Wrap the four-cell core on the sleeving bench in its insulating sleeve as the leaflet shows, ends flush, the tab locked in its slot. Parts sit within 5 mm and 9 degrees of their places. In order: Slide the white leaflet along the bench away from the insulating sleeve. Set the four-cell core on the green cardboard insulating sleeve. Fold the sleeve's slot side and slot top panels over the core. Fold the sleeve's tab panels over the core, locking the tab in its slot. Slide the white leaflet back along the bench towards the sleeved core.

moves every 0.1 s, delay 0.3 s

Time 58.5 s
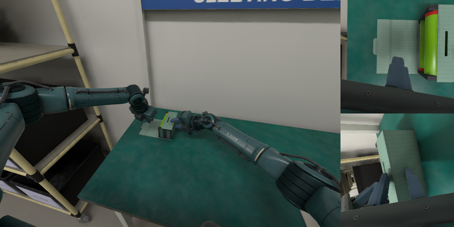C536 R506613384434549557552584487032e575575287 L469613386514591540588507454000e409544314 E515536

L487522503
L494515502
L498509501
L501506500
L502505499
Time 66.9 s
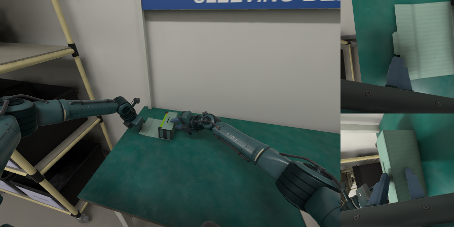C536 R506613384434550557552584487032e575575286 L459626389517591538585506448000e407549313 E515536

L503498499
L503498499
L503498499
L503498499
L503498499
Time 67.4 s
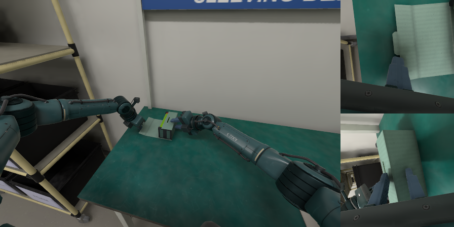C536 R506613384434550557552584487032e575575286 L460625389517591539585507448000e407549312 E515536

hold
hold
hold
hold
L499499501
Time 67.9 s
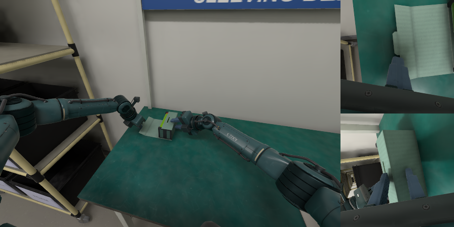C536 R506613384434550557552584487032e575575286 L460624389517591539585507448000e407549312 E515536

L495499502
L491498508
L489498516
L493503524
L497508527e521507510
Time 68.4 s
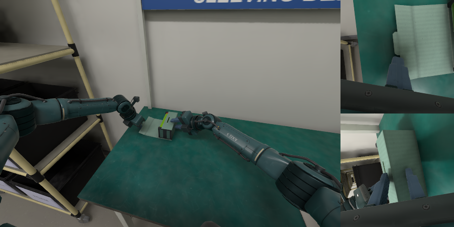C536 R506613384434550557552584487032e575575286 L459624389517591538585506447000e407549312 E515536

L499508518e516503507
Le506501503
hold
hold
L502502501
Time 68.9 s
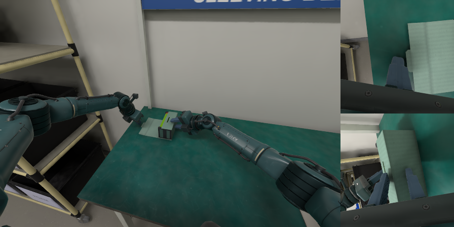C536 R506613384434550556552584487032e575575286 L456626399517591538585506447000e414551316 E515536

L504504502
L505504502
L504502500
L503501499
L503500499
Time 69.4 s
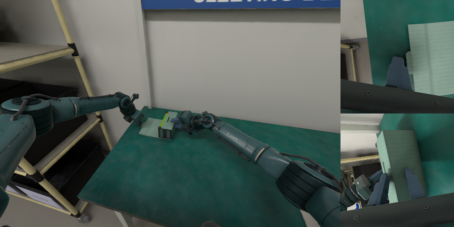C536 R506613384434550557552584487032e575575287 L457626400517591538585506447000e415552316 E515536

L503499500
L503498500
L504497499
L505497499
L506498499
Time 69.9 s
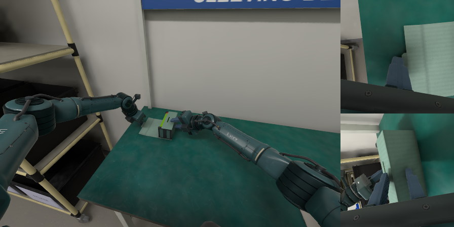C536 R506613384434550557552584487032e575575287 L458626400517591538585506448000e415551317 E515536

L506499499
L506499499
L505499499
L505499499
L504500499
